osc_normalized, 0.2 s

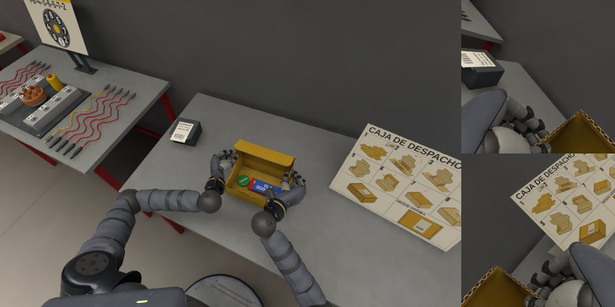R 597 -78 981, 85 39 -34, 42 -91 0, 0, tips 17 42 124, 22 58 127, 4 56 124, -13 64 121, -28 53 109. L 593 135 980, 86 -37 -34, -40 -92 0, 1, tips 17 -41 123, 21 -57 126, 5 -56 124, -13 -64 121, -27 -54 109. Base. Camera 191 -113 1702, 47 31 -83, 44 -89 -8

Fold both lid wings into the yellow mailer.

[-0.075, 0.008, -0.063, 0.008, -0.006, -0.006, 1.00, -0.006, -0.010, 0.002, 0.000, 0.000, 0.000, 0.000, 0.000, 0.000, 0.000, 0.000, 0.000, 0.000, 0.000, 0.000, -0.077, -0.006, -0.064, 0.000, 0.000, 0.000, 1.00, 0.000, 0.000, 0.000, 0.000, 0.000, 0.000, 0.000, 0.000, 0.000, 0.000, 0.000, 0.000, 0.000, 0.000, 0.000, 0.000, 0.000, 0.000]
